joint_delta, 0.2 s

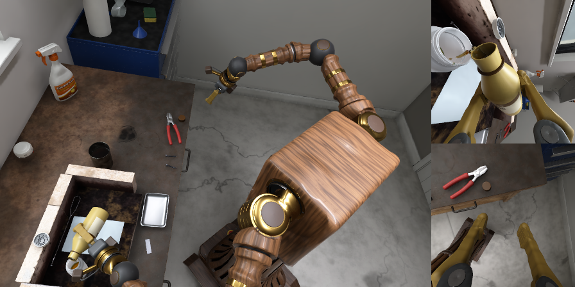R joints 104 25 66 90 -93 -58 -130, 574 -95 1070, 33 10 -94, 30 -95 0, 59. L joints 107 123 52 114 21 6 -34, 365 591 1047, 92 13 -38, 36 13 92, 51. Torso joints 523. Camera -33 591 1992, 36 -46 -81, -65 -75 14

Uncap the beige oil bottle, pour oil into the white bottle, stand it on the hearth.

L497503504498508485508491
